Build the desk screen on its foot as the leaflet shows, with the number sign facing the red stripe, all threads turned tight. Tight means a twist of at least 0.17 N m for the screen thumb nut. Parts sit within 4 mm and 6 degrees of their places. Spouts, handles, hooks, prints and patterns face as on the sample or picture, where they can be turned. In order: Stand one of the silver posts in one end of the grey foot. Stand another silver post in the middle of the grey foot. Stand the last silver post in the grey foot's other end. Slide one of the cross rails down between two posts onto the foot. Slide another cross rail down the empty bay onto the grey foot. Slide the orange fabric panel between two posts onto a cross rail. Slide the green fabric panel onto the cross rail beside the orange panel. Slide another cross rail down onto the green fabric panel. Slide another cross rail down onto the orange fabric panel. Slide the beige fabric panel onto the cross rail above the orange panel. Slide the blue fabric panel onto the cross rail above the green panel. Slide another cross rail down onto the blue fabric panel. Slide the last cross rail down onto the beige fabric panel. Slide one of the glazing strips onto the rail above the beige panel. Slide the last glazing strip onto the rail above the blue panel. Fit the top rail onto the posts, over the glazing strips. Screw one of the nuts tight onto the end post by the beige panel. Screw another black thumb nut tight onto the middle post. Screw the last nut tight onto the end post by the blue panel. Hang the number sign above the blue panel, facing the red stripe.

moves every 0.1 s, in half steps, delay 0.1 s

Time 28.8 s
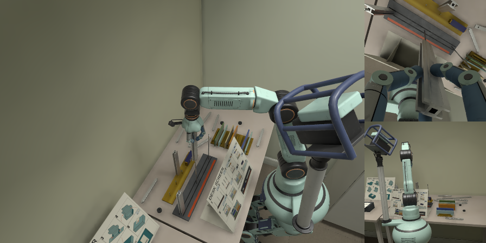C546 R501707423499600502544498590014t500488645i514508646m486508646e586656413

R500510500
R500512500
R500510500
R500506500
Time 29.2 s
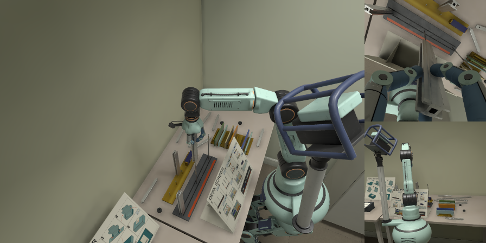C546 R501709422499600502544498590014t500488645i514508646m486508646e587656413

Rt500506498m516495492
hold
hold
R500518500
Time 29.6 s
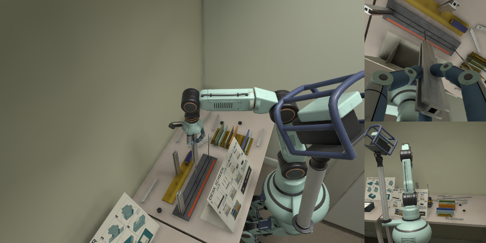C546 R501710423499600502544498590014t500488646i514508646m486508646e587656413

R498538499
R497554500501500498500
R497564500
R497576500
